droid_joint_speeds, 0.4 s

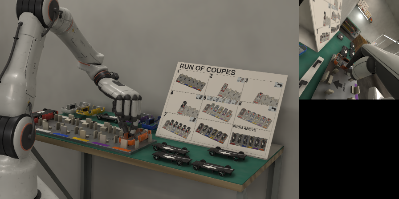R joints -42 19 104 -78 105 89, 514 164 39, -2 -27 -96, 38 -89 24, 0, tips 21 55 176, 23 77 178, 9 64 89, -14 60 80, -31 60 72. Torso joints 346. Base. Camera -260 -1224 497, 51 83 -21, 86 -51 5

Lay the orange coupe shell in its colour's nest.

[0.00, 0.00, 0.00, 0.00, 0.00, 0.00, 1.00, -0.001, -0.008, 0.000, -0.003, 0.008, 0.001, 0.000, 0.000, 0.000, 0.000, 0.000, 0.000, 0.000, 0.000, 0.000, 0.000, 0.000, 0.000, 0.000]
